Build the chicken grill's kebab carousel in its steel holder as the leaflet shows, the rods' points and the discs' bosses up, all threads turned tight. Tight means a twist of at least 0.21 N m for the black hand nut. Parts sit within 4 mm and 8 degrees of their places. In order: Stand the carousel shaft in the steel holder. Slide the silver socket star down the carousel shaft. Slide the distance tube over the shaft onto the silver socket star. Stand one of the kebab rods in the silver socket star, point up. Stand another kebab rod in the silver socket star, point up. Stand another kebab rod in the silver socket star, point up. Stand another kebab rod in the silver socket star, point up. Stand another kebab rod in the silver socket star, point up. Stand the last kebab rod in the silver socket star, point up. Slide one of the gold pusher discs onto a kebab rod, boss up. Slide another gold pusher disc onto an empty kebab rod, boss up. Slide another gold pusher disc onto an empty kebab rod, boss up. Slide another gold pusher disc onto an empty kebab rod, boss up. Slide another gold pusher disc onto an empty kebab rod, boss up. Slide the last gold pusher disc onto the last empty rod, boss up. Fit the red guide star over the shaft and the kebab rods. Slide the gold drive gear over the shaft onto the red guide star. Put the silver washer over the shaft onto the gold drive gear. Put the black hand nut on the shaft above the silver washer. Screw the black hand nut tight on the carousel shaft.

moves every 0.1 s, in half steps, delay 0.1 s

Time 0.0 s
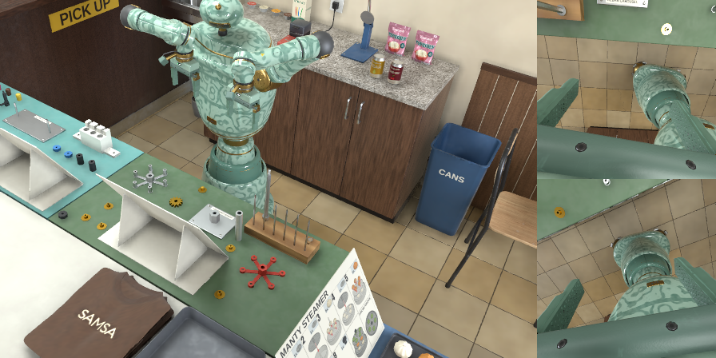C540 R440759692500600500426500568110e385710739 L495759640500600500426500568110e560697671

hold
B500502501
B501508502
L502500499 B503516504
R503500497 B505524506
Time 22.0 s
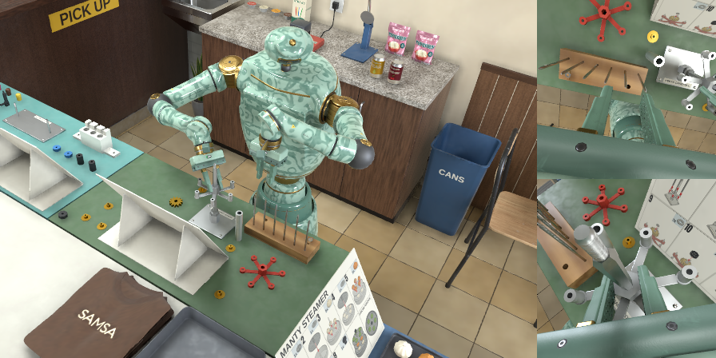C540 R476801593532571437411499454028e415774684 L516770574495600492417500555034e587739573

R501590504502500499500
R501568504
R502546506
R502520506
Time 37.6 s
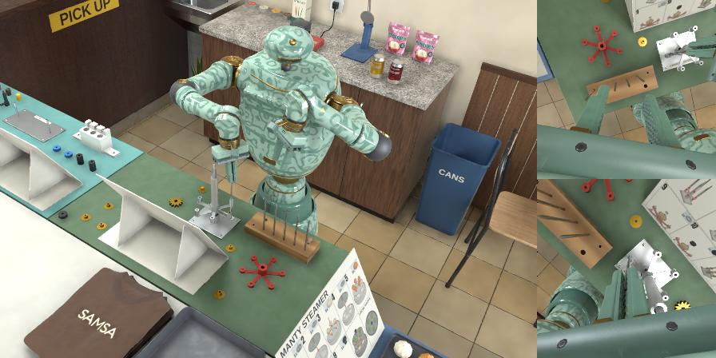C540 R490779583508598483411500455005e443738650 L525748567478597489455500590042e599732575

R395490511e448512534
R394500517
R402502521
R440504516502502501500
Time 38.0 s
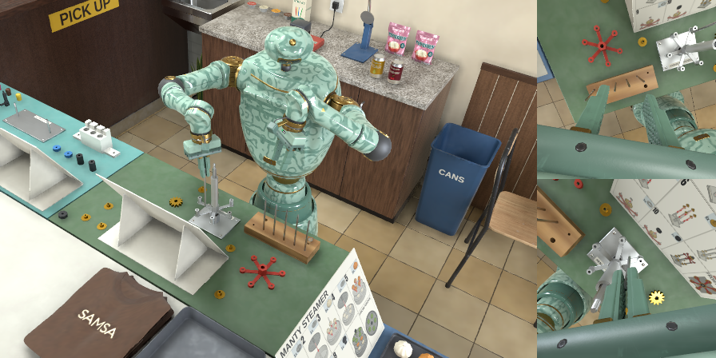C540 R465777586508598483411500455005e432740658 L525748567478597489455500590042e599732575

R479500506
R500500500501500502500
hold
hold
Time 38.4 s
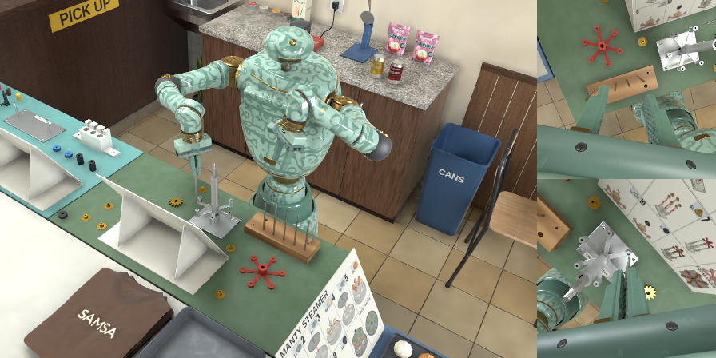C540 R460777587507598484410499456005e428741661 L525748567478597489455500589042e599732575

hold
R501498502
R502504501
R506518498
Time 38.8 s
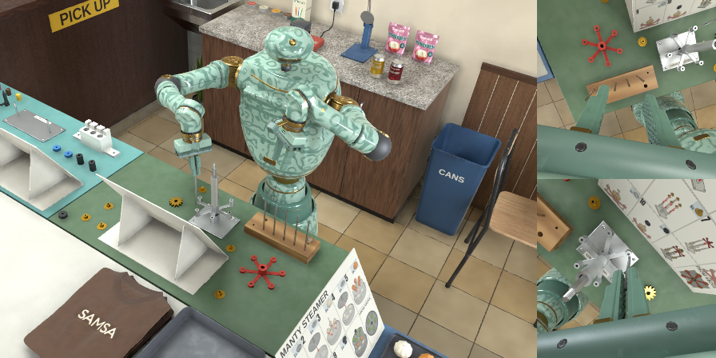C540 R460777588507598484410499456005e428741661 L525748567478597489455500590042e599732575

R505524496
R503520497
R502524501
R501538504
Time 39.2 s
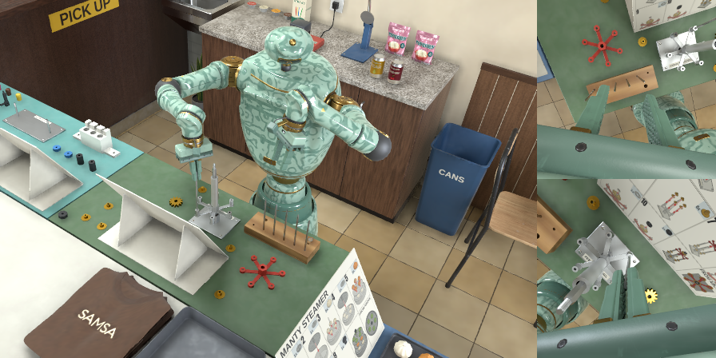C540 R460782587507598484410500456005e429744661 L525748567478597489455500590042e599732575

R501536502
R501520502
hold
R501498502
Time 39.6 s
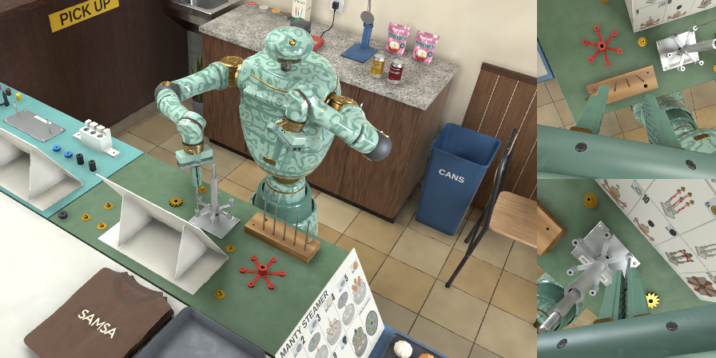C540 R460788587507598484410499456005e428748661 L525748567478597489455500590042e599732575

hold
hold
R501500502500500500515 L496544514499510498493
R501494502 L490588528501520496485
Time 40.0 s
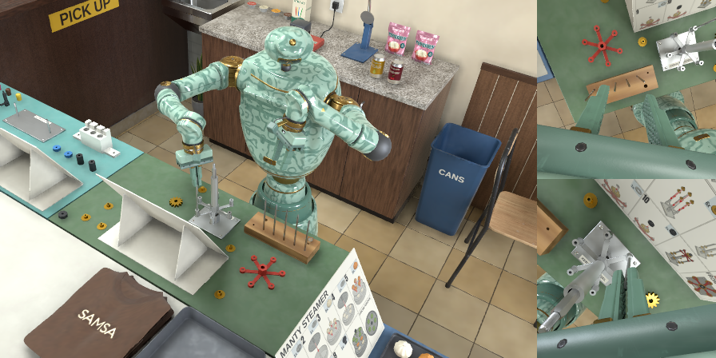C540 R460788587507598484410499456005e428748661 L525748567478597489455500590042e599732575

R500470500 L487608533503524495500
R496442499500502500500 L485606534503524495495
R470432503494510500500 L487604535501524496500e492576494
R437440506488518502500 L487604535501524496500
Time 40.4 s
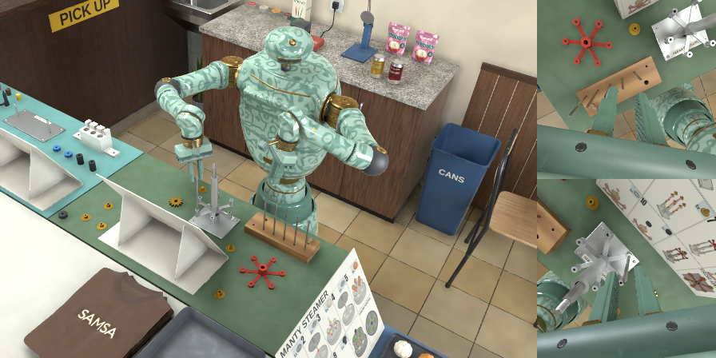C540 R460780587507598483410499457020e428744661 L522771574480598494472501596022e599745573

R409464508485524500500 L485606534501522496500
R395486511484526501504 L486600531503522495500
R389504512482528501500 L494562521501514498500
R388512510482528501500 L498520509
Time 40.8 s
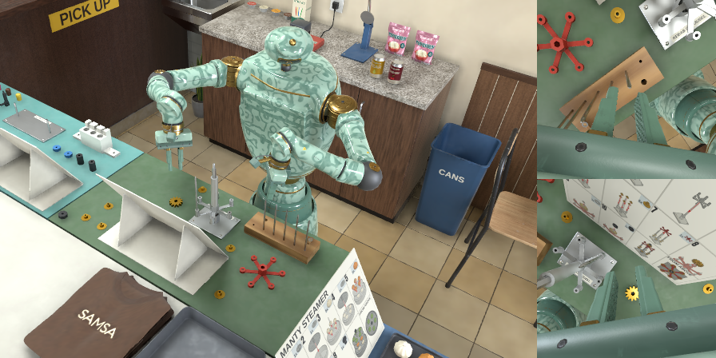C540 R440774589503596471404495474024e421741670 L520792581483599498488500599022e597761573

R392516509484528501500
R392522509484526503500
R392528509484526503500
R392530509484526501503
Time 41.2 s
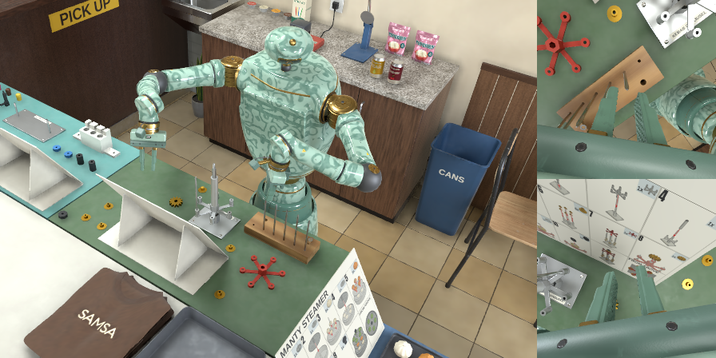C540 R419777591496592461401492492024e413747681 L520793581483598498489500599022e597762574

R394536509484526501500
R396540508482526501500
R399546505484526503500
R401552504484526503500
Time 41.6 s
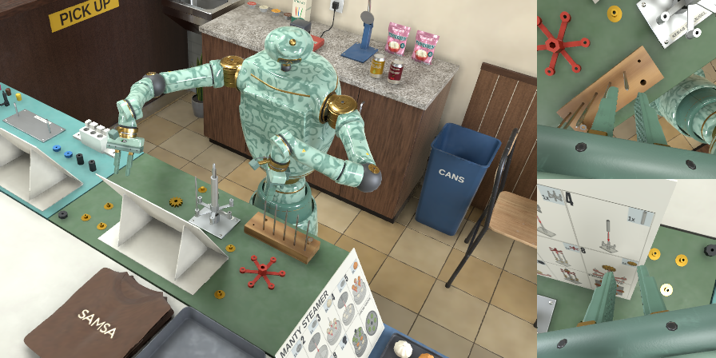C540 R394785593486586451401492514027e410754689 L519793581483598498489500599022e597762574

R406560505484524503500
R411564504484524503503
R417570502484524501500
R425578500484524501500
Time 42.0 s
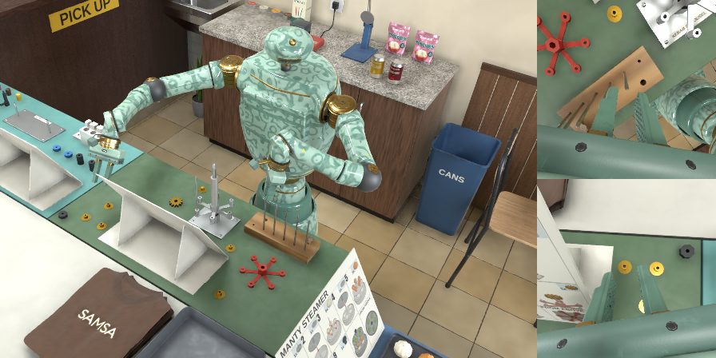C540 R374798594476580445406494532030e409762692 L519793581483598498489500599022e597762574

R435586499484524503500
R444592496484524503500
R458598494484522503500
R469596493486520502500
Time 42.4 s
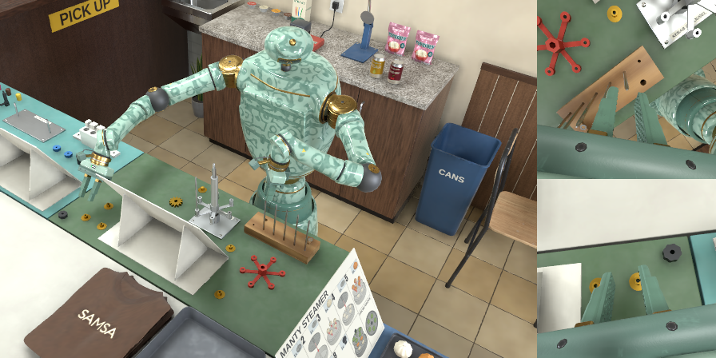C540 R360817593466574442413498548030e412771690 L519793581483598498489500599022e597762574

R484562494492514502500
R497522497496506501500
hold
hold
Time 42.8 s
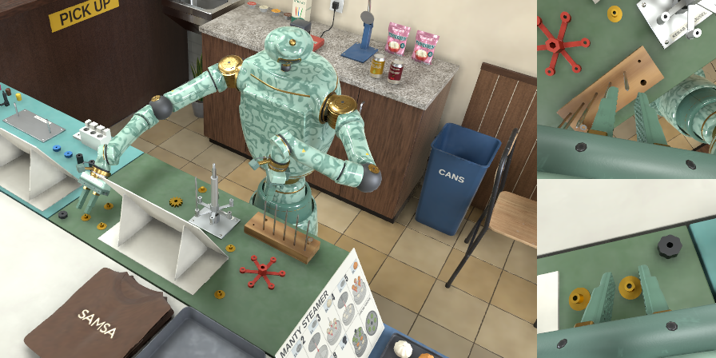C540 R357828593461571441417500555030e416777686 L519793581483598498489500599022e597762574

L492534500
L487564500501500502496e495554510
L490556501
L498526501
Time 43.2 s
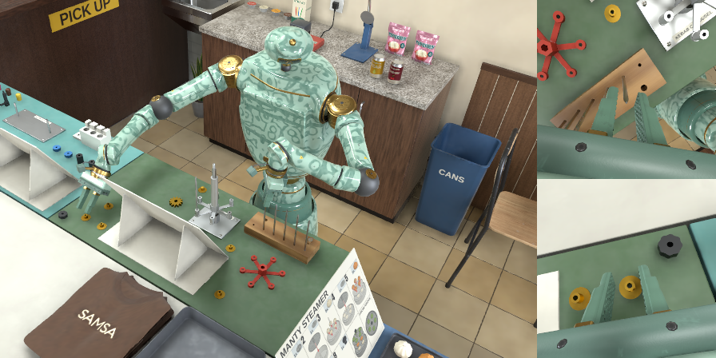C540 R357828592461571441417500555030e416777686 L518801581482598498489499599018e596768574

L500508500498500501500
hold
hold
L501498502500500500482
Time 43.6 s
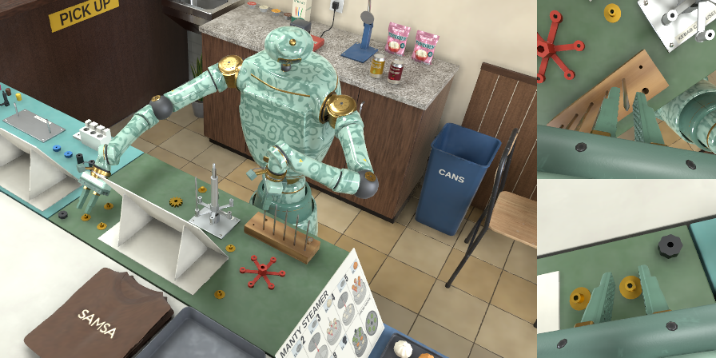C540 R357828592461571441417500555030e416777686 L517803581482598498489500599018e596771575

hold
hold
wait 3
L500464500
L495428504
